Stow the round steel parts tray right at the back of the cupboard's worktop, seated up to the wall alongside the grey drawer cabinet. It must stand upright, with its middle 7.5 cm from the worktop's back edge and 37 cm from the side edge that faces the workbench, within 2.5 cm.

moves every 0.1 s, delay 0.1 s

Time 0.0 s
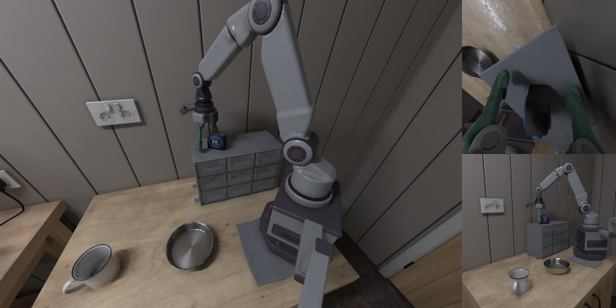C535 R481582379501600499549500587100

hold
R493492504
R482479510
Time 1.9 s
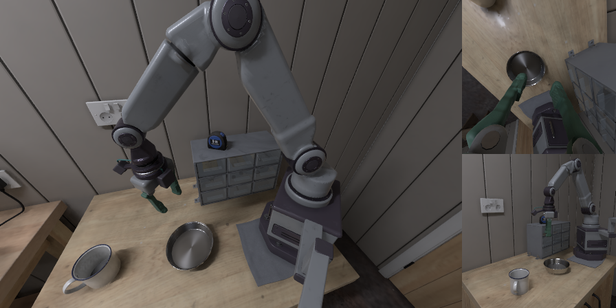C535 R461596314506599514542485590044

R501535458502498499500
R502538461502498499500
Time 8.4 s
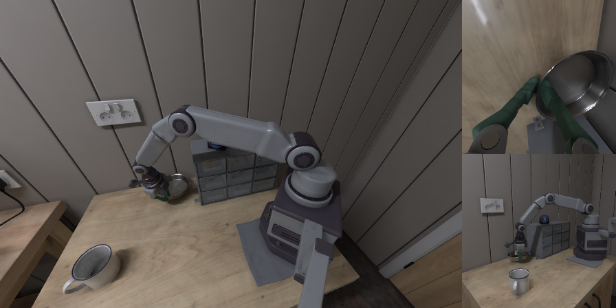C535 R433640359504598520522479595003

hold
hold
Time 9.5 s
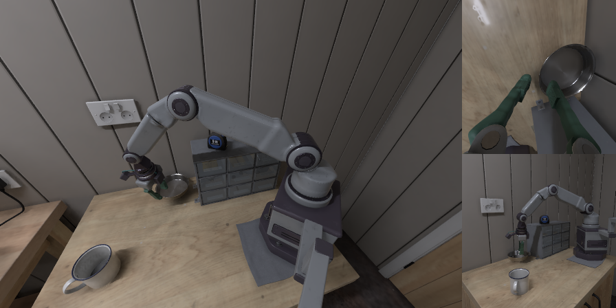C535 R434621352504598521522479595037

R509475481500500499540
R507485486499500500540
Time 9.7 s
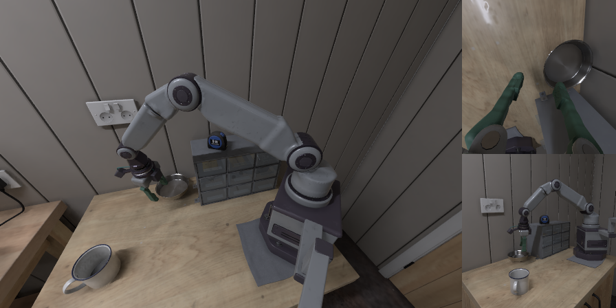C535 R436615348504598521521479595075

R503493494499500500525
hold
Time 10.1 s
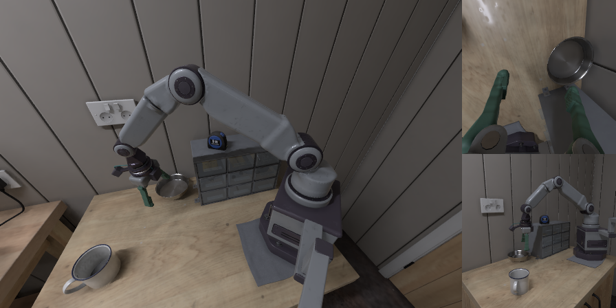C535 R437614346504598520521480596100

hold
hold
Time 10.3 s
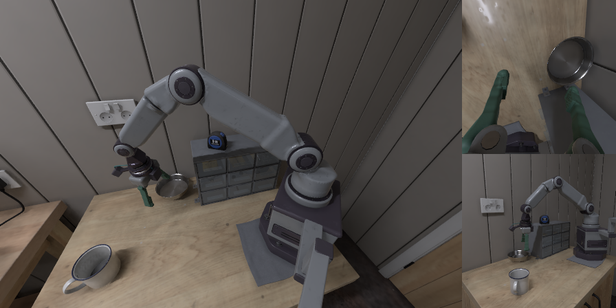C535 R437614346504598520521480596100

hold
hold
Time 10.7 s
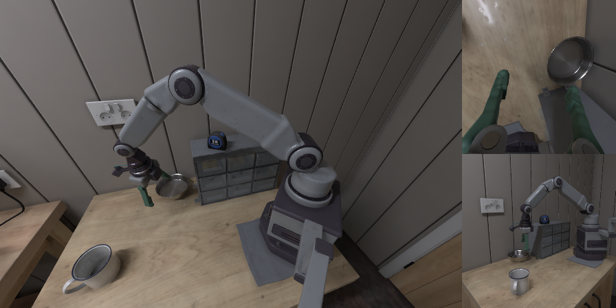C535 R437614346504598520521480596100

done
